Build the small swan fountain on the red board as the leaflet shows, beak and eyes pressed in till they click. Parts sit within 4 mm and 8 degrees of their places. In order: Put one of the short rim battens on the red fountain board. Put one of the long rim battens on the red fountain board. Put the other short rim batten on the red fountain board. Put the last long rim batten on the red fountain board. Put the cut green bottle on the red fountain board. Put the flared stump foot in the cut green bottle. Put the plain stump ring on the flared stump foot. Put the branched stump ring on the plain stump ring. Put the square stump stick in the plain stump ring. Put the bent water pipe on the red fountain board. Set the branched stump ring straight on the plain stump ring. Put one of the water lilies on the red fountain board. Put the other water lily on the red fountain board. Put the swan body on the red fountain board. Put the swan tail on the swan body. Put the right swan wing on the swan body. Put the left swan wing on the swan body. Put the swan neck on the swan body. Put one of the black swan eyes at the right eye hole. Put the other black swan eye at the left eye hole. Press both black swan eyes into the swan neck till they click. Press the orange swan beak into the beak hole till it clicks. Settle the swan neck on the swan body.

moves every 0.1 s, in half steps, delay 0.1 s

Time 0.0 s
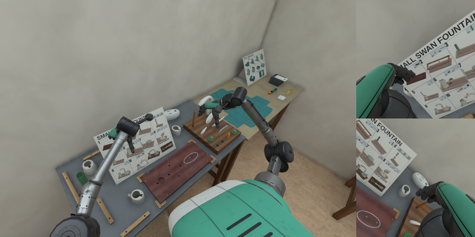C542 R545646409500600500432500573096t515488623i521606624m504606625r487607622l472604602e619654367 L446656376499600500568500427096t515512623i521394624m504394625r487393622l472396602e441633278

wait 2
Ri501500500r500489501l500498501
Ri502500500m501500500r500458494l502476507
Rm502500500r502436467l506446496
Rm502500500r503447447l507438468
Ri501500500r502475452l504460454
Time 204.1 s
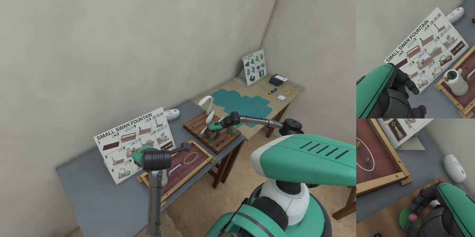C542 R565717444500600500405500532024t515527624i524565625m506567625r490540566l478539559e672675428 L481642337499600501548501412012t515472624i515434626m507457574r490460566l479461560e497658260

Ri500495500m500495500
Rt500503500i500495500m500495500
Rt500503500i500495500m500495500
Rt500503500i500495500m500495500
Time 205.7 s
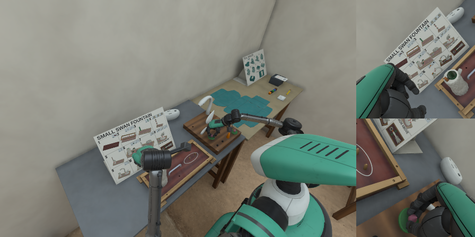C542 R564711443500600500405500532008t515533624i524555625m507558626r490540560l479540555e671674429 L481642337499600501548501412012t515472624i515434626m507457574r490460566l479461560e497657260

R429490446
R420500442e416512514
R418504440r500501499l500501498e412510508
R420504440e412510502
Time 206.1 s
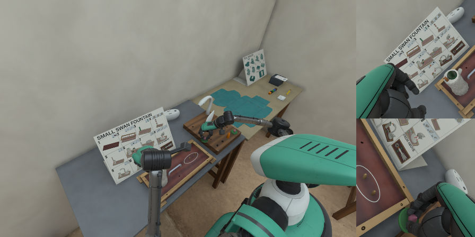C542 R549708432500600500405500532008t515533624i524555625m507558626r490541557l478541553e655677432 L481642337499600501548501412012t515472624i515434626m507457574r490460566l479461560e497658260

R420502440t501511496i499495498m499494497r500501499
R420504440t501512496i499494498m499493497r499501499
R418502440t501511496i499495498
R420504440
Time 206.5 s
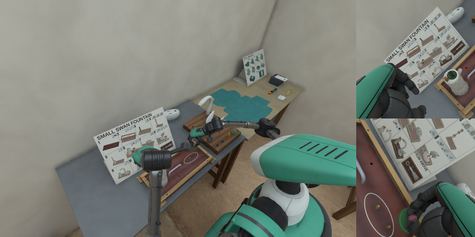C542 R531708419500600500405500532007t515534624i524555625m506558625r490542556l478542551e635679431 L481642337499600501548501412012t515472624i515434626m507457574r490460566l479461560e497658260

R420502440t501512496i498494498
R420502440e415492468
R420502440e419488462
R420504442e423492456
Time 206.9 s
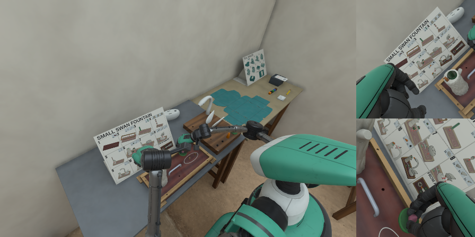C542 R513709406501600500405501532007t515534624i524555625m506557625r489542556l478542551e615679425 L481642337499600501548501412012t515472624i515434626m507457574r490460566l479461560e497658260

R422508444500498502500e427496452
R441524458e447504459
R469540479
R492540494
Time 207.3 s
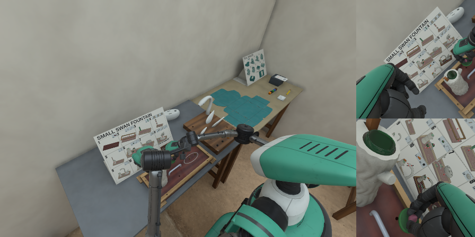C542 R497712394501600500405501531007t515534624i524554625m506557625r489542556l478542551e600678415 L481642337499600501548501412012t515472624i515434626m507457574r490460566l479461560e497658260

Rt501510497i499495498
Rt501508498i499496499m500495498
R500498500
hold
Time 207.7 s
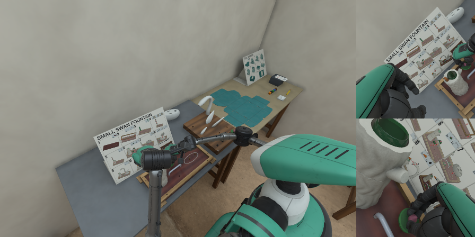C542 R496717393500600500405500531007t515534624i524554625m506557625r489542556l478542551e599680414 L481642337499600501548501412012t515472624i515434626m507457574r490460566l479461560e497658260

Rl501499501
hold
hold
Rr500501499l501499501
hold
Rl501499501
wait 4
R500504500
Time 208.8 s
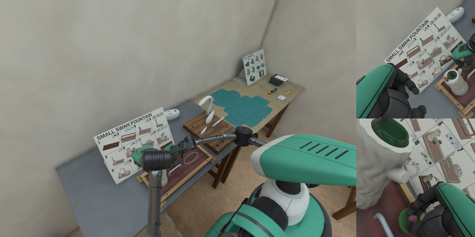C542 R496717393500600500405500531008t515533624i524554626m506557626r490543556l479540552e599681414 L481642337499600501548501412012t515472624i515434626m507457574r490460566l479461560e497658260

R498508500502500500500
R498510498
R500510498
R502512500
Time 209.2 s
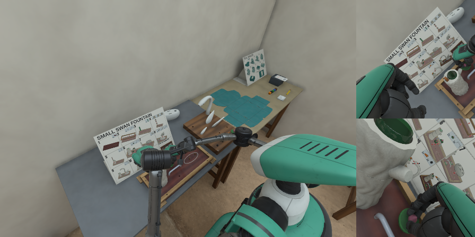C542 R495719393500600501405500531008t515533624i524554626m506557626r490543556l479540552e599681414 L481642337499600501548501412012t515472624i515434626m507457574r490460566l479461560e497658260

R502512500
R500514500
R500514500
R500510500
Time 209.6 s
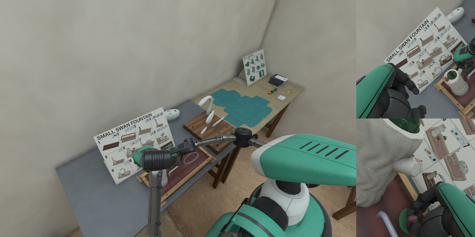C542 R496722393500600501405500531008t515533624i524554626m506557626r490543556l479540552e600682414 L481642337499600501548501412012t515472624i515434626m507457574r490460566l479461560e497658260

hold
hold
hold
R500504500e500514496
R500502500e500540484
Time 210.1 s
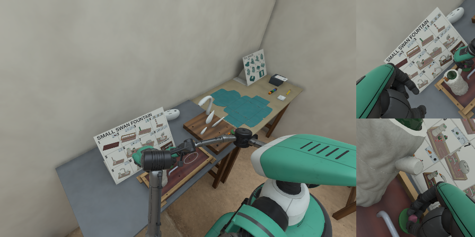C542 R496723393500600501405500531008t515533624i524554626m506557625r490543556l479540552e600683414 L481642337499600501548501412012t515472624i515434626m507457574r490460566l479461560e497658260

Re499560470
Re499564460
R500502500e497562454
R498502500502500502500e495558450
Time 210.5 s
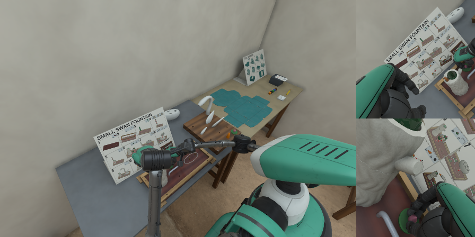C542 R496723393500600501405500531008t515533624i524554626m506557625r490543556l479540552e599693408 L481642337499600501548501412012t515472624i515434626m507457574r490460566l479461560e497658260

R498500502e493554446
Re490548440
R500502502500502500500e493532454
Re497512478
